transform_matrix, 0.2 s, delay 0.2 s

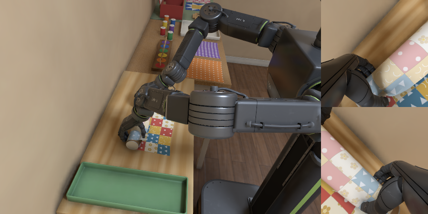R 575 -113 31, 10 -1 -99, 99 8 10, 45, tips 13 10 105, 18 68 105, 3 67 105, -10 65 102, -23 64 92. L 578 78 28, -23 2 -97, -97 4 23, 51, tips 12 -8 104, 18 -71 105, 3 -71 105, -10 -72 102, -23 -70 92. Base. Camera 444 664 661, 6 -77 -63, -99 -14 7
right matrix: -0.079 0.991 0.104 0.575 0.997 0.081 -0.015 -0.113 -0.023 0.103 -0.994 0.031; gripper: 0.045; thumb: 0.013 0.010 0.105; index: 0.018 0.068 0.105; middle: 0.003 0.067 0.105; ring: -0.010 0.065 0.102; little: -0.023 0.064 0.092
left matrix: -0.043 -0.972 -0.232 0.578 -0.999 0.041 0.015 0.078 -0.005 0.233 -0.973 0.028; gripper: 0.051; thumb: 0.012 -0.008 0.104; index: 0.018 -0.071 0.105; middle: 0.003 -0.071 0.105; ring: -0.010 -0.072 0.102; little: -0.023 -0.070 0.092
base: 0.000 0.000 0.000

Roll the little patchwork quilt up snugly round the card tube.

right matrix: -0.075 0.955 0.287 0.575 0.997 0.079 -0.001 -0.111 -0.024 0.286 -0.958 0.032; gripper: 0.030; thumb: 0.014 0.025 0.103; index: 0.018 0.062 0.105; middle: 0.003 0.064 0.104; ring: -0.010 0.063 0.102; little: -0.023 0.063 0.092
left matrix: -0.050 -0.891 -0.451 0.578 -0.999 0.054 0.003 0.075 0.022 0.450 -0.893 0.030; gripper: 0.029; thumb: 0.013 -0.022 0.103; index: 0.018 -0.063 0.105; middle: 0.004 -0.065 0.105; ring: -0.010 -0.063 0.102; little: -0.023 -0.065 0.092
